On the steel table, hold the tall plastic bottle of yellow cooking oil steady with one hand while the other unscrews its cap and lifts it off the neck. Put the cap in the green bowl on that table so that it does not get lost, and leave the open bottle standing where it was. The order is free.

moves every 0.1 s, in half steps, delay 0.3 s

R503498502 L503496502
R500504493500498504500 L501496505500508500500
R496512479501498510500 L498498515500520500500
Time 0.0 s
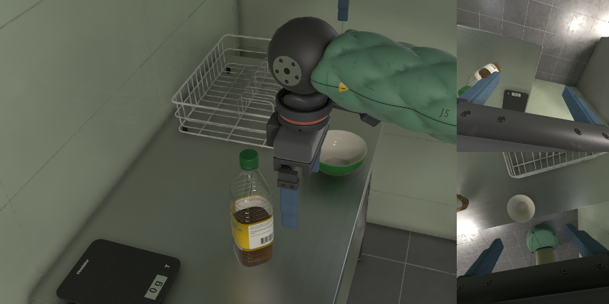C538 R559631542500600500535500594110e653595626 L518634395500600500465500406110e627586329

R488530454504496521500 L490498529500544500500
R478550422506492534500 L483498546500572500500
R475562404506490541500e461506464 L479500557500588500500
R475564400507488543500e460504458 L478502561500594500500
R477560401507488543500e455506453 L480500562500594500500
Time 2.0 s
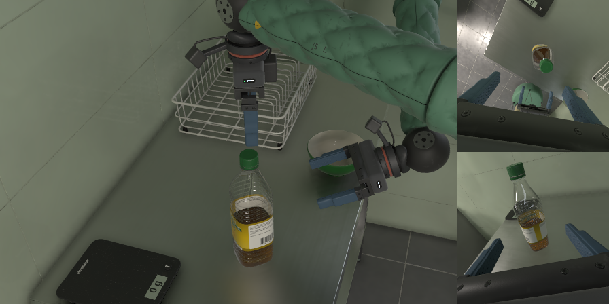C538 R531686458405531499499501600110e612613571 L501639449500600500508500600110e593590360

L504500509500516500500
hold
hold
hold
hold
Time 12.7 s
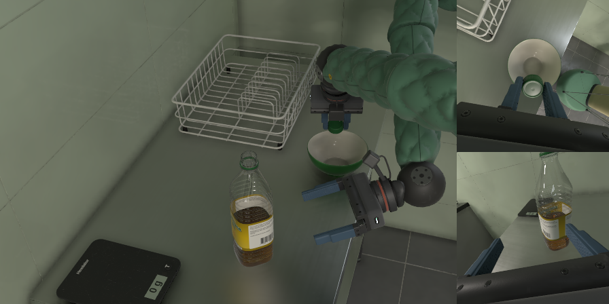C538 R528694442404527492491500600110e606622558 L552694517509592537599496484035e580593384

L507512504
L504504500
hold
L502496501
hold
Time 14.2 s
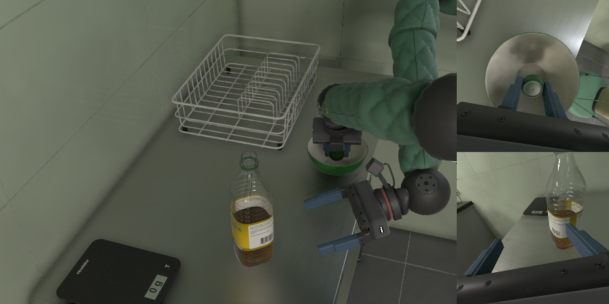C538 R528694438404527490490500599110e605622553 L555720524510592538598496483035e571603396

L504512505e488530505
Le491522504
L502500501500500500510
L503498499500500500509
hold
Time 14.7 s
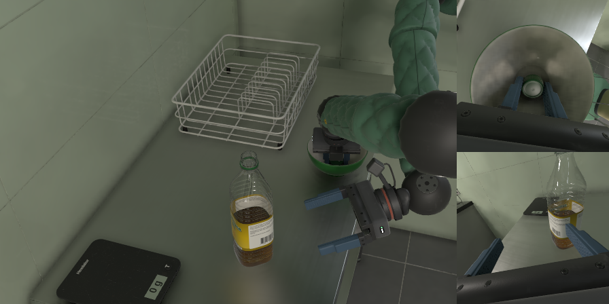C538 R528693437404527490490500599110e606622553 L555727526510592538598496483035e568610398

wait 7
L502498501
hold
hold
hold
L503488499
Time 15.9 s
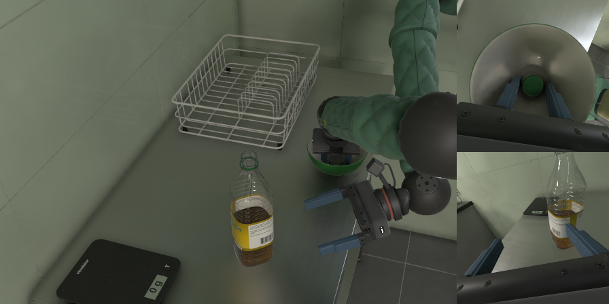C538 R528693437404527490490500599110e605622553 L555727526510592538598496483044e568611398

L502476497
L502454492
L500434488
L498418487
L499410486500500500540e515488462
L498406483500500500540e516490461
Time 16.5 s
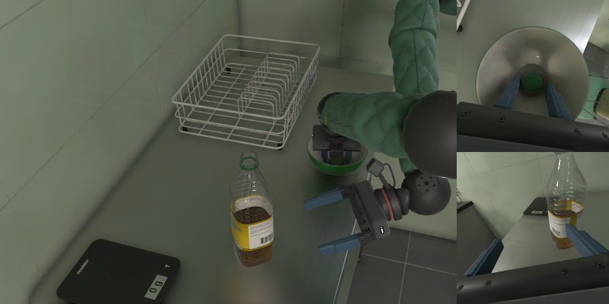C538 R528693437404527490490500599110e605622553 L555722524510592538598496483044e569608396

L498412483500500500540e516488468
L501436491498500499540e508494482
L500458496498500499540
L501480498500500500526
hold
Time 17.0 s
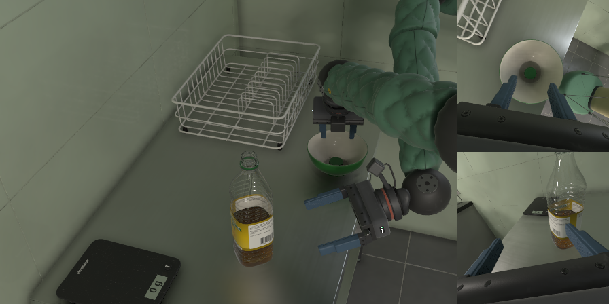C538 R528693437404527490490500599110e606622553 L554699520510592538598496483065e576600385

hold
hold
hold
hold
hold
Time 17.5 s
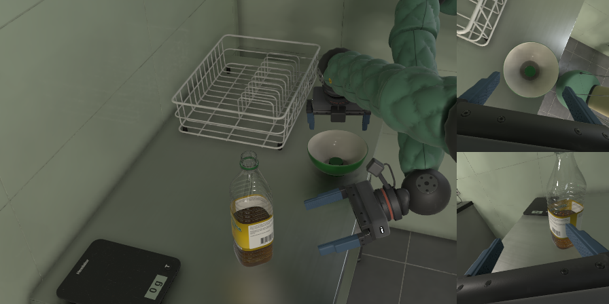C538 R528693437404527490490500599110e605622553 L553694519510592538598496483110e577599383

hold
hold
hold
hold
hold
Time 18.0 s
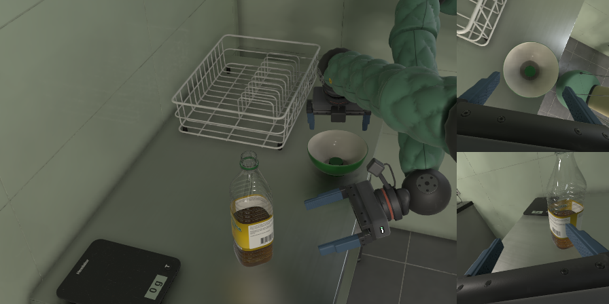C538 R528693437404527490490500599110e605622553 L553694519510592538598496483110e577599383

done
